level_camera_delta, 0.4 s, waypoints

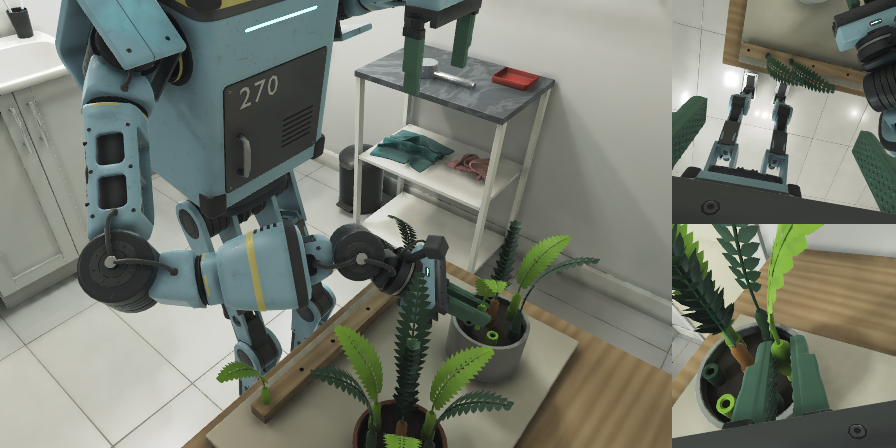R 208 574 520, 87 47 -12, -13 0 -99, 11. L 136 275 685, 0 100 0, -65 0 -76, 110. Base. Camera 730, 0 62 79, 100 0 0

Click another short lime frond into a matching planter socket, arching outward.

R522506497500500500495 L500500500 B500500500
